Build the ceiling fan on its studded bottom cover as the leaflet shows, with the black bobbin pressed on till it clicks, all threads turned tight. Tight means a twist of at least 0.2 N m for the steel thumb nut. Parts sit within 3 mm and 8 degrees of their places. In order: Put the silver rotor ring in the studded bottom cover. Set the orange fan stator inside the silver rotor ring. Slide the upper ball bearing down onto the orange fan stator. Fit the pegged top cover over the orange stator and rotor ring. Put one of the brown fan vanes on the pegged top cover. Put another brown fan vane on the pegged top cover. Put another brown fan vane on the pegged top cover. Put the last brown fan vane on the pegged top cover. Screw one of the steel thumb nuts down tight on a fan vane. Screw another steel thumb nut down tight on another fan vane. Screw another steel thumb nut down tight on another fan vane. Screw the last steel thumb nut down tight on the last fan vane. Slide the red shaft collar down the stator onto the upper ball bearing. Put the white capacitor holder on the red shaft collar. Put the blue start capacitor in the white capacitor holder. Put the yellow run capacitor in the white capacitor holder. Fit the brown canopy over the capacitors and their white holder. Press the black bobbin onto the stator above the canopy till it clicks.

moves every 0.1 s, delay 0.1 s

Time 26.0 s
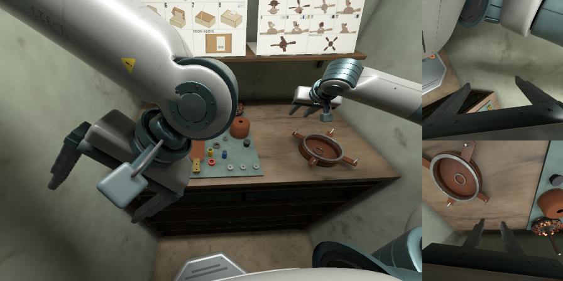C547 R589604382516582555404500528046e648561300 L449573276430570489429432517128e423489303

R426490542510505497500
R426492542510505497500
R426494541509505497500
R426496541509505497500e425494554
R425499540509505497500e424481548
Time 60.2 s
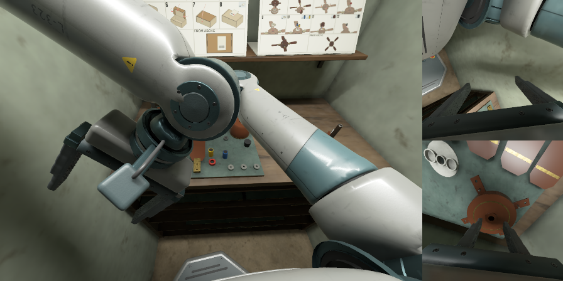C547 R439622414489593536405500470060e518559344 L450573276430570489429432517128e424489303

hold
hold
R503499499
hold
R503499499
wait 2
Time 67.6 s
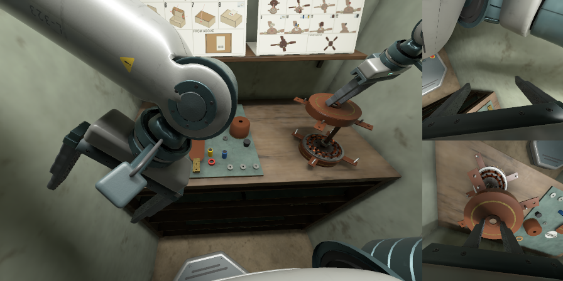C547 R612584370489593536404500472044e658553277 L449573276430570489429432517128e423489303

R516510495
hold
hold
hold
R500497498
hold
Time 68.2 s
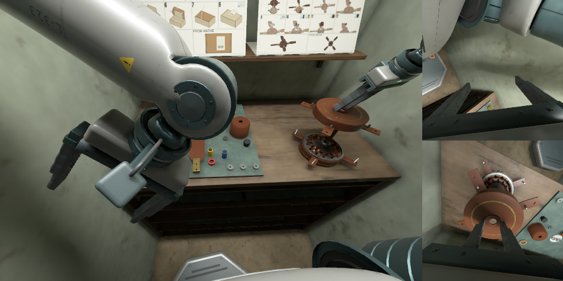C547 R621589368490593536404500472044e660554271 L449573276430570489429432517128e422489303

R501498494
R502501486
R503508479
R504517477
R503524481
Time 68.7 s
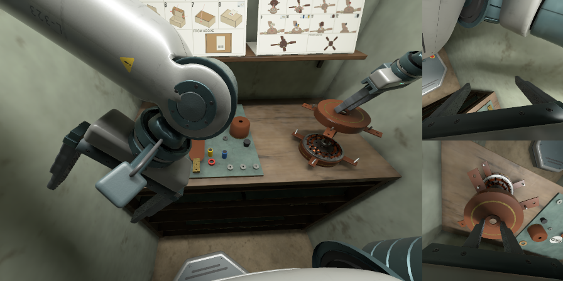C547 R622590366490593536404500472044e661555267 L449573276430570489429432517128e423489303

R502526488
R500524494
R499519497
R499519498
R499522498e501505497 Le502501501
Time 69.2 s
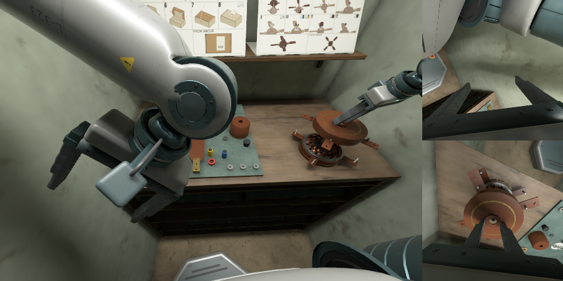C547 R622600361490593536404500472044e662556261 L449573276430570489429432517128e422489303

R499527498
R499531498
R499529498
R499523498
R499514498
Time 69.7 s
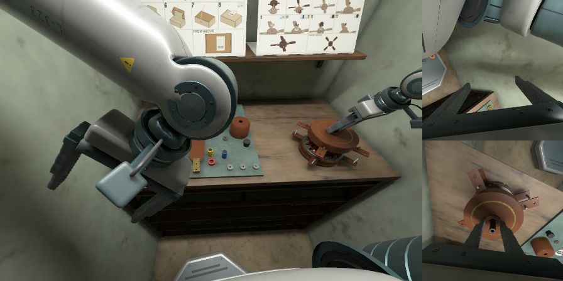C547 R622612361490593536404500472044e662557259 L449573276430570489429432517128e422489303

hold
hold
hold
hold
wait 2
R498497499
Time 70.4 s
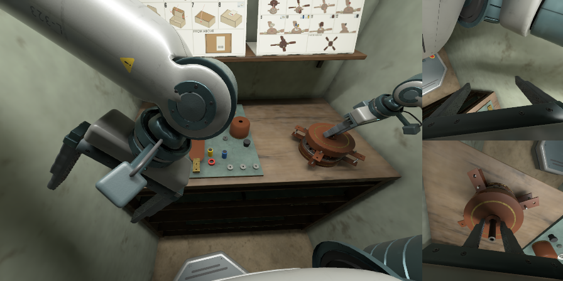C547 R622616361490593536404500472044e662557258 L449573276430570489429432517128e422489303

R497497499
hold
hold
R498496499
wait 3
R500499498
R501501498
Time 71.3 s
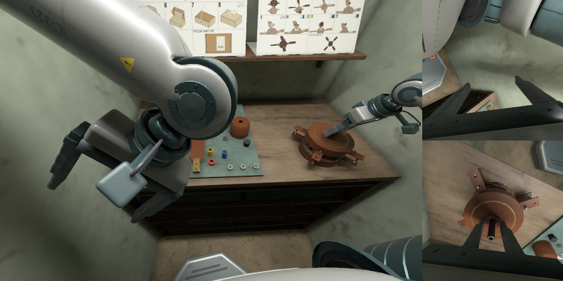C547 R622616362490593536404500472044e662557259 L449573276430570489429432517128e422489303

R501503498
R500504499
R499504499
R499504499
R499504498
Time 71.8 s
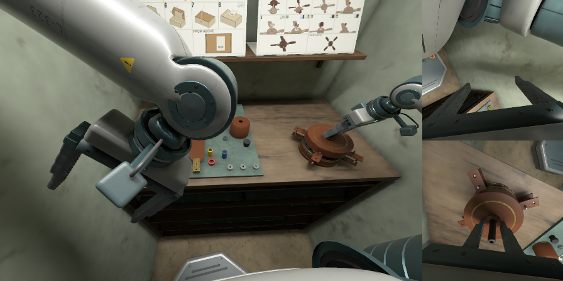C547 R622618362490593536404500472044e662557259 L449573276430570489429432517128e422489303

R499504498
R499504498
R499504498
R499504498
R499505498
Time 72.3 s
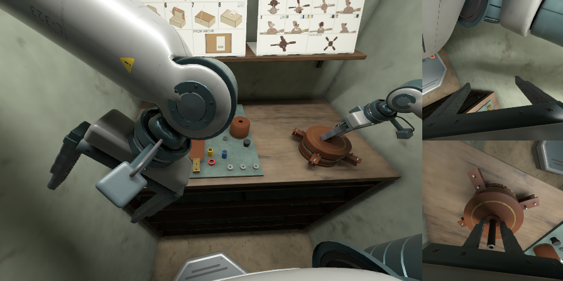C547 R622621362490593536404500472044e662557259 L449573276430570489429432517128e422489303

R499505498
R499505498
R499504499
R499504499
hold
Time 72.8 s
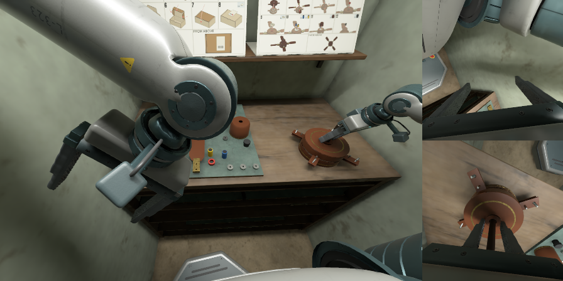C547 R622624361490593536404500472044e662557259 L449573276430570489429432517128e422489303

R499500498
hold
hold
R499500499500500500516
hold
hold
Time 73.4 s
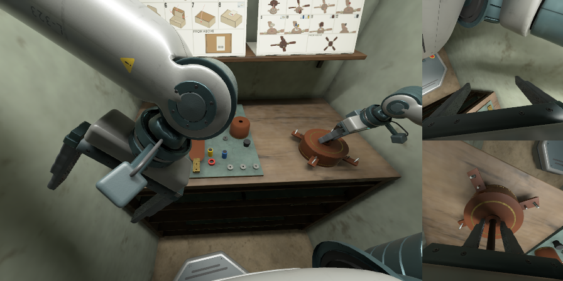C547 R622625362490593536404500472044e662557259 L449573276430570489429432517128e423489303

hold
R499496499
R499486499
R499472499
R499452498
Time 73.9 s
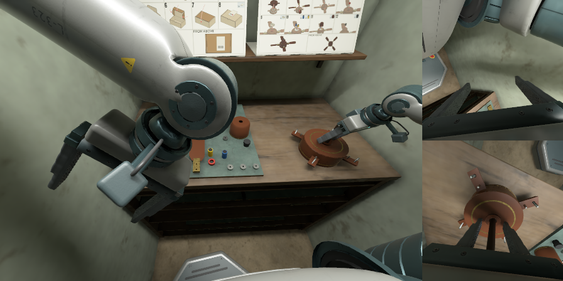C547 R622623362489593536404500472060e662557259 L449573277430570489429432517128e423489303

R499437498
R496425498
R487424497499501500500
R467434494497502499500
R447452490496503499486
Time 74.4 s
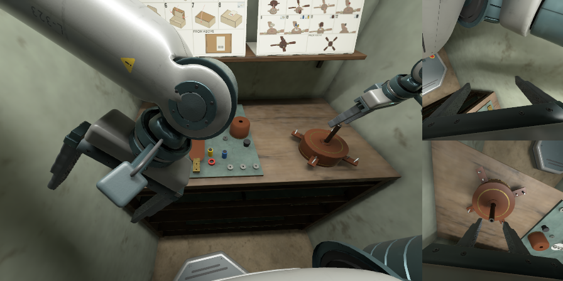C547 R621601362490593536404500472060e662556261 L449573277430570489429432517128e423489303

R429472487494503498500
R420488486494504498500e482491556
R416500485493504498500e479490561
R416506484494504499500e474488562
R416511484493504499500e469489566
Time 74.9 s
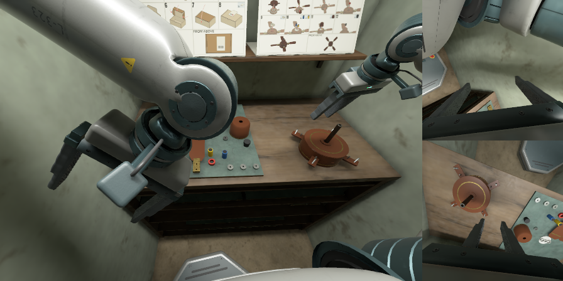C547 R593590357494595530403501478046e657553280 L449573277430570489429432517128e423489303

R416513484493504499500e462488569
R416516484493504499500e455489571
R416517484493504499500
R416518484494504500500
R417519484494504500500
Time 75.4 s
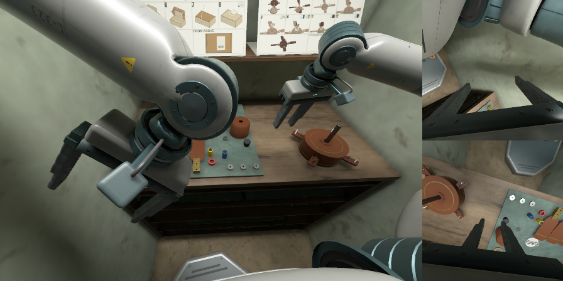C547 R560596352497598521401501483046e642548307 L450573276430570489429432517128e423489303

R417520484494504500500e432497563
R418521484493504500500
R417522485493504500500
R418524484493504500500
R418525484494504500500e418508542
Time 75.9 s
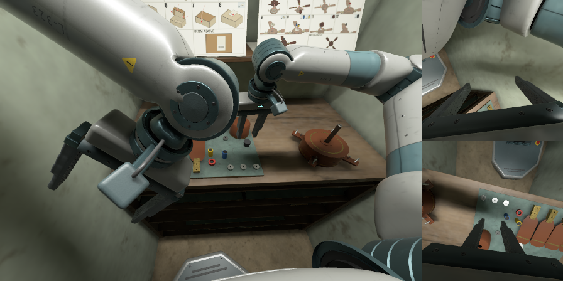C547 R528605347499599512401500489046e616547333 L450573276430570489429432517128e424489303

R419527484494504500500
R420529485494504500500
R423532485494504500500
R431536487495504500500
R444537489496503500500
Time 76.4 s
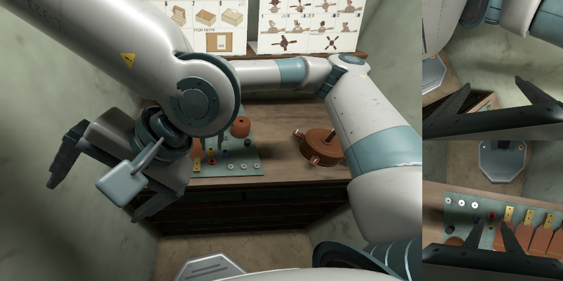C547 R497615341500600503400501495046e584551347 L450572276430570489429432517128e424488302

R462534493497502501500
R478527495
hold
hold
hold
